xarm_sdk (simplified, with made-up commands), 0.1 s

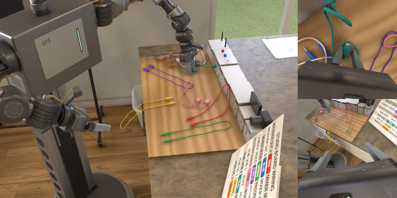R 431 -146 357, 5 75 -66, 100 -6 0, 110. L 254 699 29, 25 1 -97, -1 -100 -1, 28. Base. Camera 1078 -603 1028, -52 59 -62, 77 63 -6
right.set_servo_cartesian([431.0, -146.5, 357.3, -180.0, -48.7, 86.5])
right.set_gripper_position(850)
left.set_servo_cartesian([253.5, 699.4, 28.6, -179.4, -14.2, -0.5])
left.set_gripper_position(213)
base.move(0.0, 0.0, 0.0)

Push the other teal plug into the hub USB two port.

right.set_servo_cartesian([431.5, -145.6, 357.3, -179.9, -48.6, 86.4])
left.set_servo_cartesian([253.1, 698.8, 26.4, -180.1, -14.4, -0.3])
left.set_gripper_position(166)
